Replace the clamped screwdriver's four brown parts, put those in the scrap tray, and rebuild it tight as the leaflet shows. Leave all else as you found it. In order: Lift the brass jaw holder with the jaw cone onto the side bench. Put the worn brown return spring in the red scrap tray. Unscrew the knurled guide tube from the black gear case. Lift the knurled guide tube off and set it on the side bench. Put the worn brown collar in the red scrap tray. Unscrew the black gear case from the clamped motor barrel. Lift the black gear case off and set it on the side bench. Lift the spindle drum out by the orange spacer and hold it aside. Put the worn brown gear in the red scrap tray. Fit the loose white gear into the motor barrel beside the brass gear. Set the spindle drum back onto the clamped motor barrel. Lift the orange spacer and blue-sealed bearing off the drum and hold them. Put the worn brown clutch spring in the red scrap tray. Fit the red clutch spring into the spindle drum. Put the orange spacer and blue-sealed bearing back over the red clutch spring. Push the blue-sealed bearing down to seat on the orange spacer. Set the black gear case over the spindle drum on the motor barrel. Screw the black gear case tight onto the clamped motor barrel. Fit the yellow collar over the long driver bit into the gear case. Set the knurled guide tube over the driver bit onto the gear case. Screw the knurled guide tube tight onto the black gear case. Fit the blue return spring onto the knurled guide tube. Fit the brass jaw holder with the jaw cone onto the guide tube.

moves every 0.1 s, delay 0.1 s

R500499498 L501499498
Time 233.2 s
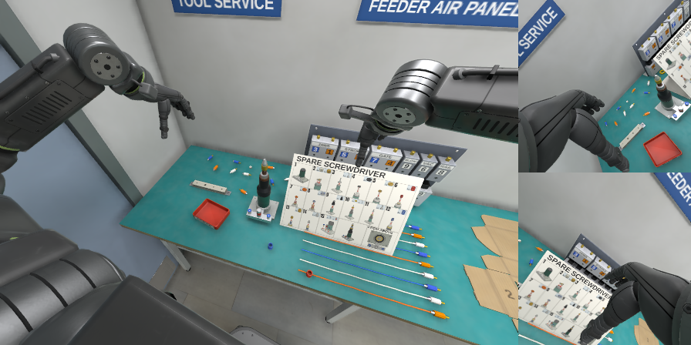C546 R560574342500600500541500591081t513490603i518589604m503590605r489590602l476588586e599521261 L447567357500600500459500409081t513510603i518411604m503410605r489410602l476412586e386554291 E525545

hold
Li501500500r500509501l500502501
Lm501500500r500536496l502520506
R501500499 Li502500500m502500500r502553473l505545497
Lr502542457l506551473
L500499499r502518463l503530461
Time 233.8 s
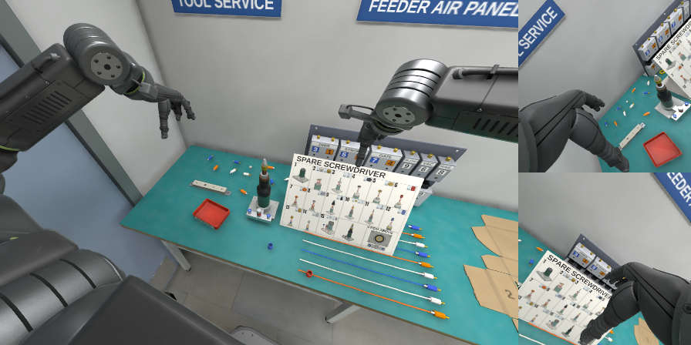C546 R560574342500600500541500591081t513490603i518589604m503590605r489590602l476588586e599521261 L447567357500600500459500409081t513510603i519411604m505410605r490459586l480448588e386554291 E525545

Ll501509472
Ll500499487
Lr500500496l501500495
hold
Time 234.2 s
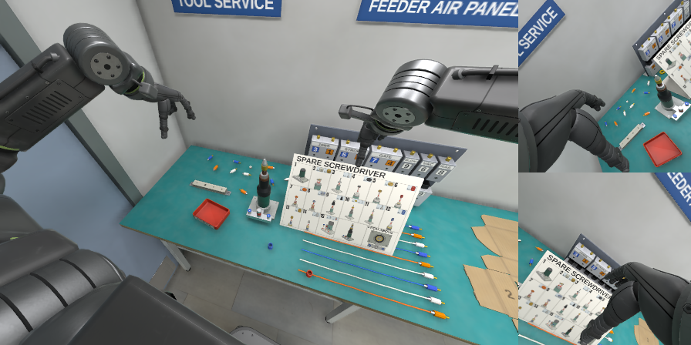C546 R561574342500600500541500591081t513490603i518589604m503590605r489590602l476588586e599521261 L447567358500600500459500409081t513511603i520411604m505410605r491467558l482467552e386554291 E525545

Ri501500500r500491501l500498501 Lr500500498
Rm501500500r500464495l502480506
Ri502500500m502500500r502447472l505455497
Rr502459456l506450473
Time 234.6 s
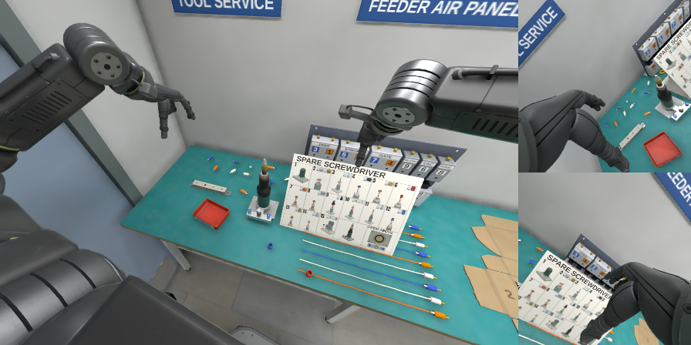C546 R561574342500600500541500591081t513490603i519589604m504590605r489563601l478574591e599521261 L447567358500600500459500409081t513511603i520411604m505410605r492467556l482468550e386554291 E525545

Rr502482464l503470461
Rl502491470
Rl500500487
Ri500499500r500501496
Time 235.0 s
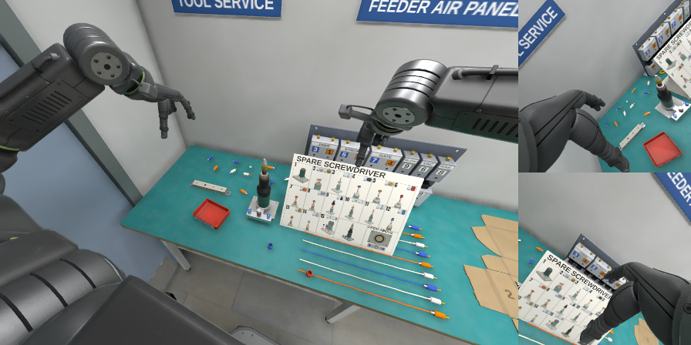C546 R561574342500600500541500591081t513489603i520589604m505590605r491533559l482533555e599521261 L447567358500600500459500409081t513511603i520411604m505410605r492467556l482468550e386554291 E525545

R501501491500497500500t500506501i500491501m500494500r500501497l500500498
R503503480500493500500t500511501i500486501m500488500
R505507466500487500500t500512501i500487500m500488500
R507512454500482500500t500512500i500488500m500488500
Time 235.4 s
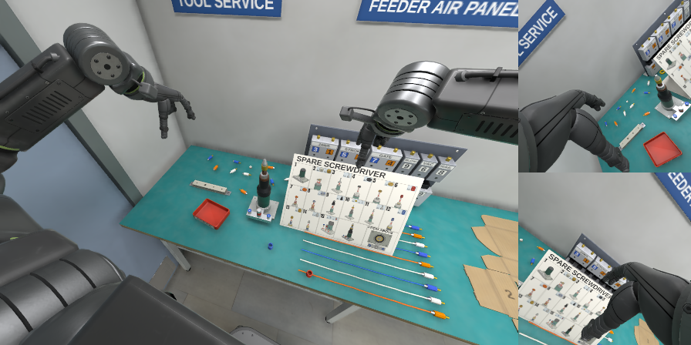C546 R561575339500600500538500593069t513498604i520577605m505581605r492534556l482532550e602522258 L447567358500600500459500409081t513511603i520411604m505410605r492467556l482468550e386554291 E525545

R508519446500479501500t500512500i500494500m500488500
R508525443500476501500t500506500i500495500m500490500e536517455
R506532447500476501500t500505500i500496500m500495500e532521458
R505538453500476500500t500501500i500499500m500499500e527524463
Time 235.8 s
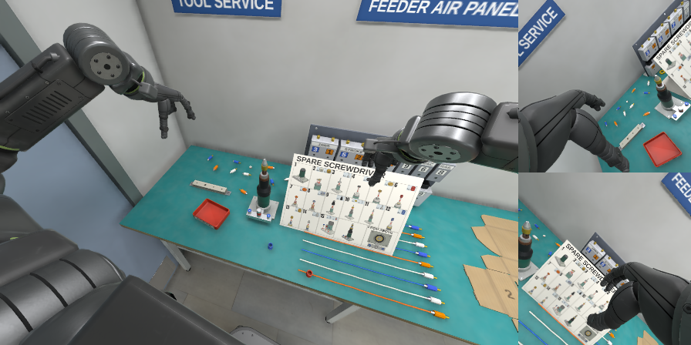C546 R563580326500600501519499598047t513509605i520569605m505568605r492534556l482532550e611525248 L447567358500600500459500409081t513511603i520411604m505410605r492467556l482468550e386554291 E525545

R503539465499479500500t501514498i500494499m500494498r500500498l500501499
R503536477499483500500t500502500i500499500m500499500r500500499l501500500
R502526487499488500500t500508499i500495500m500496499
Rt499496501i500502501m500502501r500500501l500500501
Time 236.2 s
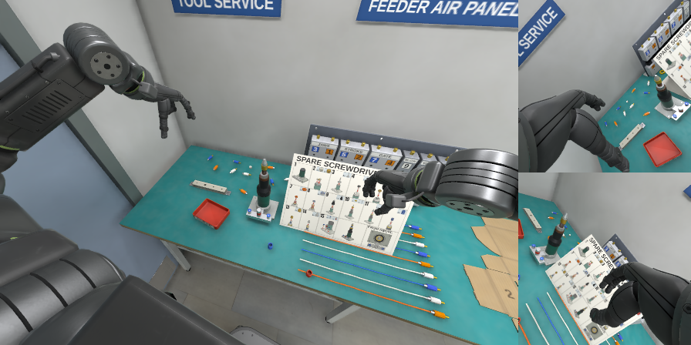C546 R564593314500600500494500600035t513516604i520564605m505564605r492534555l482533550e619533238 L447567358500600500459500409081t513511603i520411604m505410605r492467556l482468550e386553291 E525545

R500506497i500502500
hold
Rt500498500 L500499498
hold
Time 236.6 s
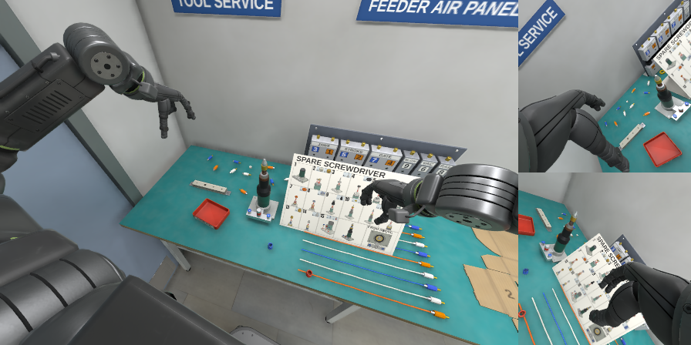C546 R564595313500600500490500599040t512513605i520566605m505565605r492534556l482533550e619534237 L447567358500600500459500409081t513511603i520411604m505410605r492467556l482468550e386553291 E525545

hold
hold
hold
R501499498
R501499497
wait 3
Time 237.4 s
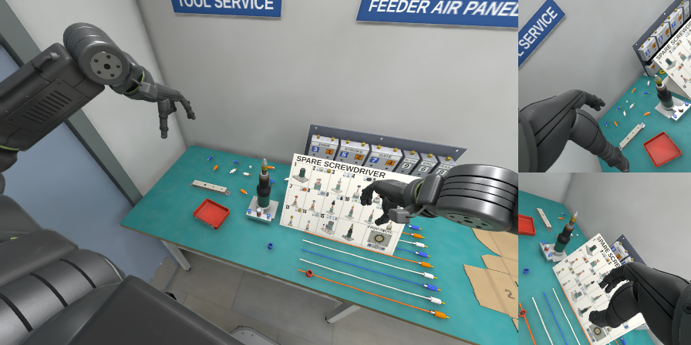C546 R565595313500600500490500599040t512513605i520566605m505565605r492534556l482533550e619534237 L447567358500600500459500409081t513511603i520411604m505410605r492467556l482468550e386554291 E525545

hold
L500500498
L500503499500501500500
L499508499500502500500
L499515499499504500500
Re500501501 L500522499499506500500e500515499
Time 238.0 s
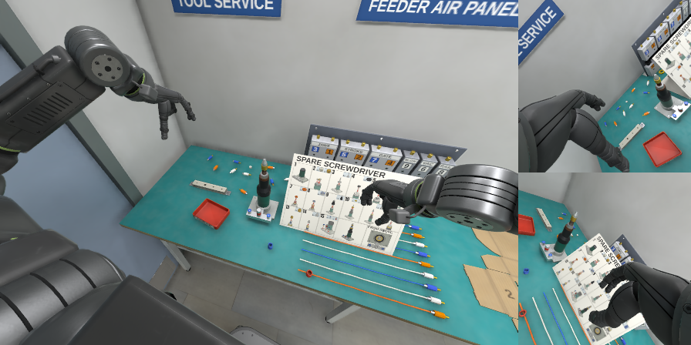C546 R564595313500600500490500599040t512513605i520566605m505565605r492534556l482533550e619534237 L447569358500600499457500410081t513511603i520411604m505410605r492467556l482468550e385555291 E525545

L503529499498509500500e502521501
R500500499 L509533499499512500500e503526502
L517537499499515499500e506526506
L526538497499517499500e509529509
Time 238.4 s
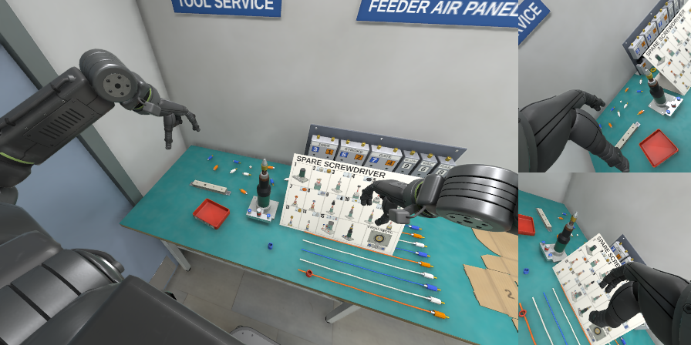C546 R565595313500600500490500599040t512513605i520566605m505565605r492534556l482533550e620535237 L449579358500600498447498415081t513511603i520411604m505410605r492467556l482468550e386562291 E525545

L534537496500519499500e512528513
L540534494501520499500e516525517
L543530493501521499500e516521518
L542524492502520499500e517517518
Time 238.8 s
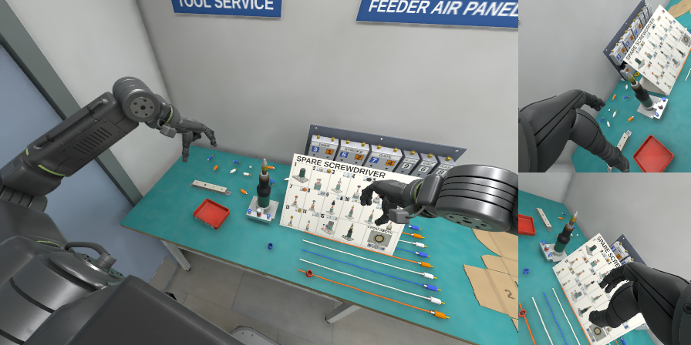C546 R564595313500600500490500599040t512513605i520566605m505565605r492534556l482533550e620535237 L460590357500600498431498428081t513511603i520411604m505410605r492467556l482468550e390570295 E525545

L537518493502517500500e515513517
L529512494502513500500e513509514
L519507495501509500500
hold
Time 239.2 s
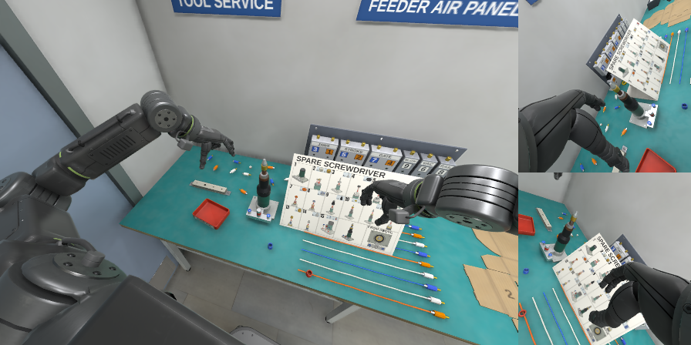C546 R564595313500600500490500599040t512513605i520566605m505565605r492534556l482533550e619535237 L470595356500600500420499440081t513511603i520411604m505410605r492467556l482468550e394573300 E525545

L504501497
hold
hold
hold
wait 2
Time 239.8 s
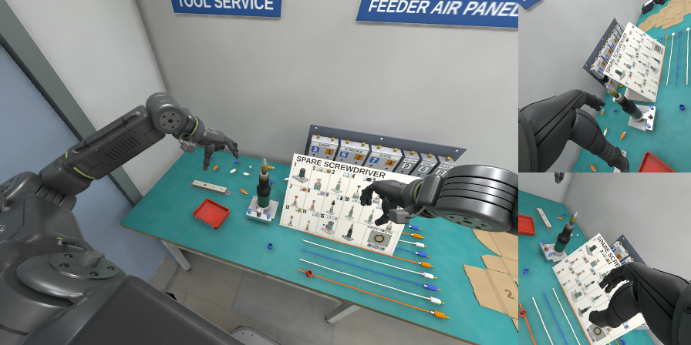C546 R564595313500600500490500599040t512513605i520566605m505565605r492534556l482533550e619535237 L471596355500600499419500442081t513511603i520411604m505410605r492467556l482468550e394574300 E525545

L500499498
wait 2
L500499498 B501501499
B504508494
B510520486
B517533477
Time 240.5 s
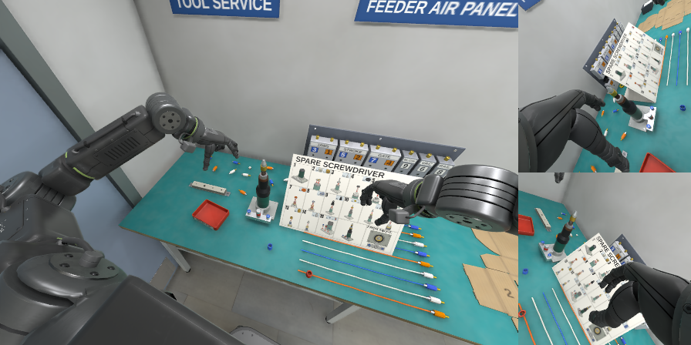C545 R564595313500600500490500599040t512513605i520566605m505565605r492534556l482533550e619535238 L471595356500600500419500442081t513511603i520411604m505410605r492467556l482468550e394574300 E525545

R496500504500500500500 B523543470
B527550464
B530554460
B531556459
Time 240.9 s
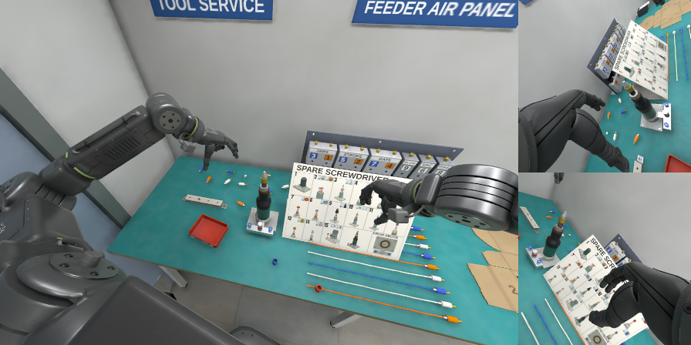C546 R565595313500600500490500599040t512513605i520566605m505565605r492534556l482533550e620535237 L471596355500600499419500442081t513511603i520411604m505410605r492467556l482468550e395574300 E525545

L501498497 B530554461
R501499497 B527549464
B523542470
B517532477
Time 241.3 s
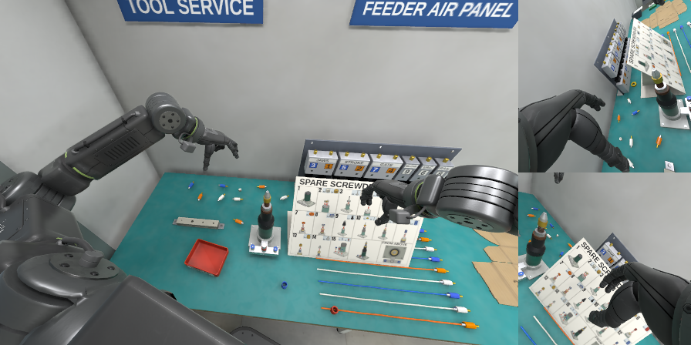C546 R565595312500600500490500599040t512513605i520566605m505565605r492534556l482533550e620535236 L471596355500600499419500442081t513511603i520411604m505410605r492467556l482468550e395573299 E525545

B510520486
B504508494
hold
hold
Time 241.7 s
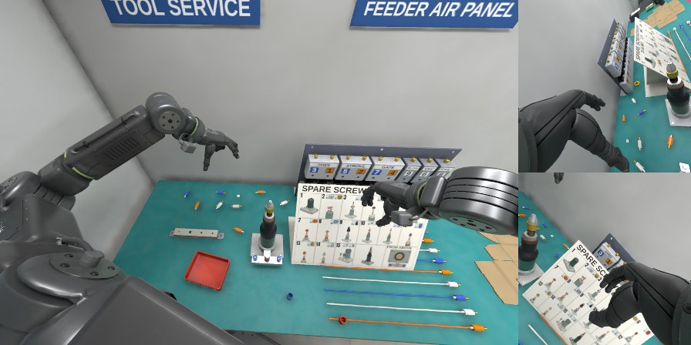C546 R565595312500600500490500599040t512513605i520566605m505565605r492534556l482533550e620535235 L471595354500600500419500442081t513511603i520411604m505410605r492467556l482468550e395573300 E525545

hold
hold
hold
hold
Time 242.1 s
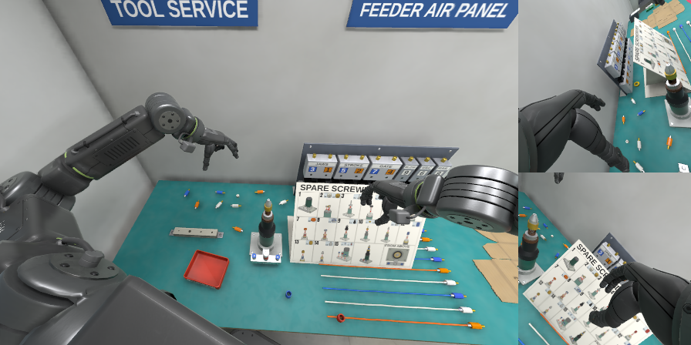C546 R564595313500600500490500599040t512513605i520566605m505565605r492534556l482533550e620535237 L471596355500600499419500442081t513511603i520411604m505410605r492467556l482468550e394574300 E525545

hold
hold
hold
hold
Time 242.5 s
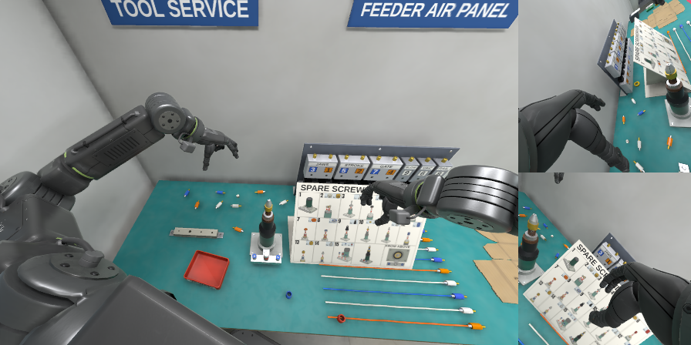C546 R564595313500600500490500599040t512513605i520566605m505565605r492534556l482533550e619535237 L471595355500600500419500442081t513511603i520411604m505410605r492467556l482468550e394574300 E525545

hold
E490503
E466511
E439520
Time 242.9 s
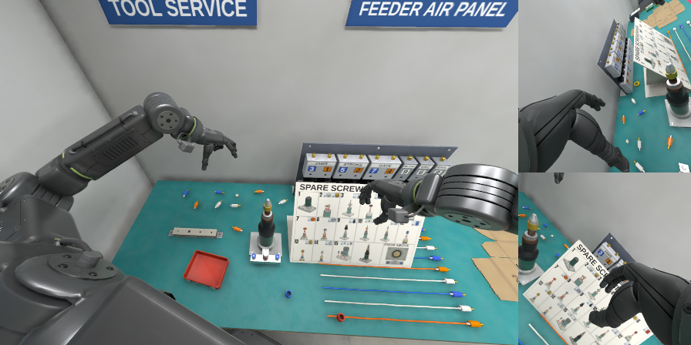C546 R561595315500600500486500599040t512513605i520566605m505565605r492534556l482533550e619535242 L466595354500600499421500438081t513511603i520411604m505410605r492467556l482468550e391573296 E522546

E423526
E429524
hold
hold
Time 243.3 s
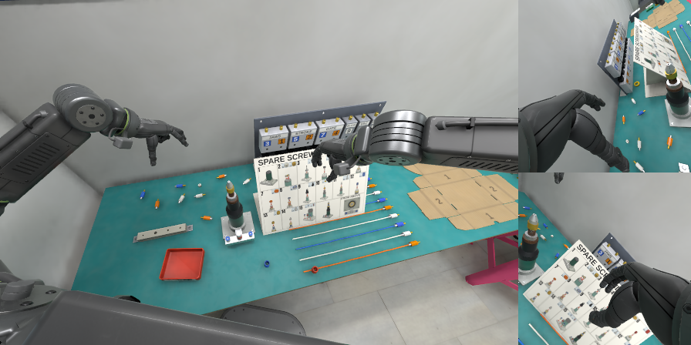C552 R534593330500600500458500591040t512513605i520566605m505565605r492534556l482533550e611533276 L432593340500600500442500419081t513511603i520411604m505410605r492467556l482468550e377571264 E506551

hold
hold
hold
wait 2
L513498495500503500500t500496501i500507501m500504500e501498505
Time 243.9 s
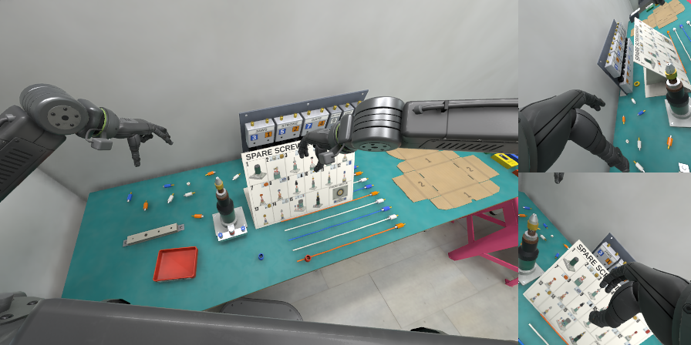C552 R532593331500600500456500590040t512513605i520566605m505565605r492534556l482533550e610532280 L429593339500600500444500417081t513511603i520411604m505410605r492467556l482468550e376571260 E504552

L527498490500506500500t500491501i500512501m500509500e502497509
L545497485500510500500t500489501i500513500m500512500e505495518
L556498482500512500500t500487500i500511500m500512500e508498524
L564500479500514500500t500488500i500512500m500512500e512500530
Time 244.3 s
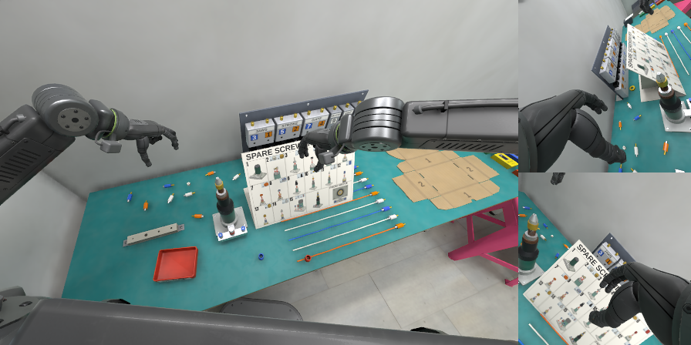C552 R532593331500600500456500590040t512513605i520566605m505565605r492534556l482533550e610532280 L440593335500600500438500422061t513498605i520426605m505423605r492467556l482468550e377570265 E504552

L567503478500514500500t500488500i500512500m500512500e515501534
L567507478500515500500t500488500i500505500m500512500e519504536
L564512479500515499500t500496500i500505500m500505500e522505536
L554519482500513499500t500497500m500504500e520509529
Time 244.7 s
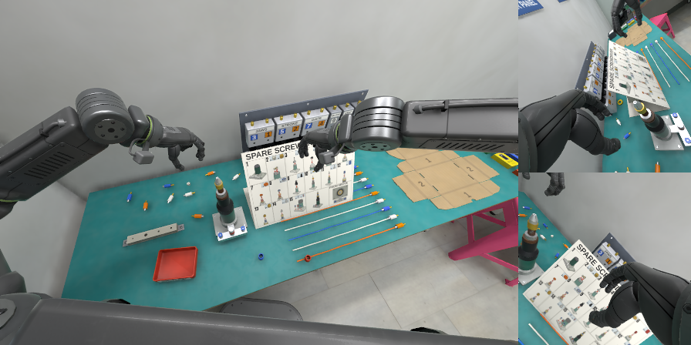C552 R532593331500600500456500590040t512513605i520566605m505565605r492534556l482533550e609532280 L458594330499600500428499431037t513486605i520436605m505436605r492467556l482468550e381570272 E504552

L541525485500511499500t500500499i500501500m500501500
L525532490500508500500t500494499i500502499m500504499r500499499l500499499
L513536494t499500500i500501500m500501500r500499500l500499500
L505535497t500495500i500503500m500503500r500500499
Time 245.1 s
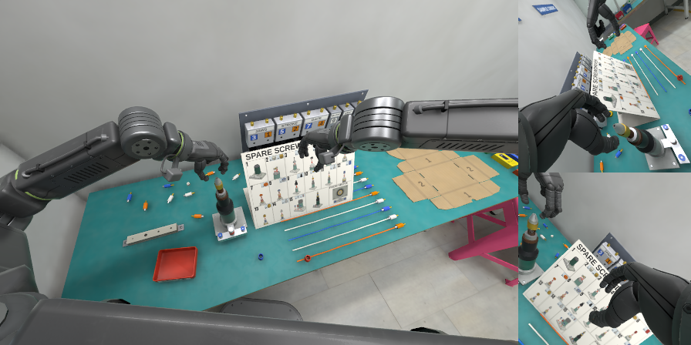C552 R531593331500600500456500590040t512513605i520566605m505565605r492534556l482533550e609532280 L470604326499600499420499440030t513482604i520440605m505439605r492466555l482467550e386575280 E504552

L501529498t500500501i500499500m500499500r500500501l500500501
L500519499i500499500m500499500
hold
hold
